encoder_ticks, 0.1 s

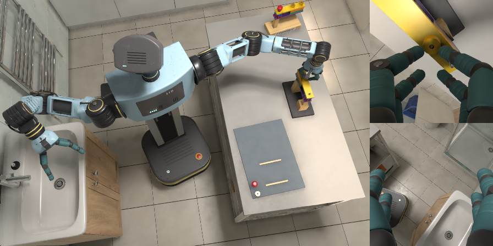R joints 106 134 -42 129 132 -98 78, 219 -406 1357, 66 16 -73, 34 -93 10, 112, tips 19 -66 131, 19 66 131, -19 66 131, -19 -66 131. L joints -36 58 58 69 55 -94 -16, 194 734 984, -4 7 -100, -86 -50 0, 17, tips 19 17 131, 19 -17 131, -19 -17 131, -19 16 131. Torso joints 809. Base. Camera 668 -76 2379, -35 10 -93, 44 90 -7
3250,3572,1574,3515,3545,930,2937,112,19,-66,131,19,66,131,-19,66,131,-19,-66,131,1643,2709,2703,2838,2678,975,1862,17,19,17,131,19,-17,131,-19,-17,131,-19,16,131,809,0,0,2048

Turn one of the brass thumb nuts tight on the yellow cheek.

3250,3572,1573,3515,3545,931,2936,112,19,-66,131,19,66,131,-19,66,131,-19,-66,131,1683,2696,2701,2836,2642,926,2234,18,19,17,132,19,-16,131,-19,-17,131,-19,16,131,809,0,0,2048
